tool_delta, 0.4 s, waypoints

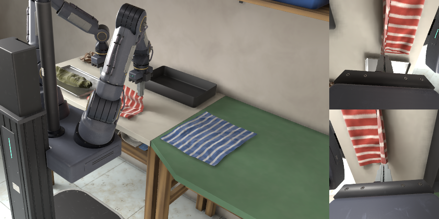R -55 825 1627, 2 100 3, 63 -4 77, 1. L -242 825 1774, 3 100 3, -63 4 -77, 2. Base. Camera 919, 3 49 87, 100 -7 0

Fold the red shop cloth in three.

R500457511497499500501 L500538511502500500499 B500500500
